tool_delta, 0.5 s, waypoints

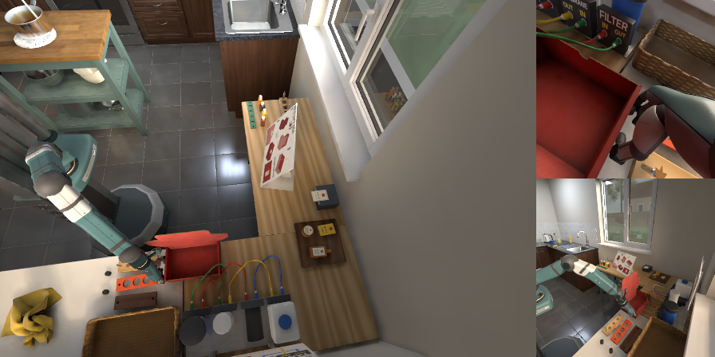R -404 1246 131, 25 90 37, 14 34 -93, 24, tips 16 19 106, 17 74 107, 6 43 74. Base. Camera 2037, 6 89 44, 100 -6 0

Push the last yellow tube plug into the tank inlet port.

R529501511499504499501t501500500i500501501m500500500 B500500500
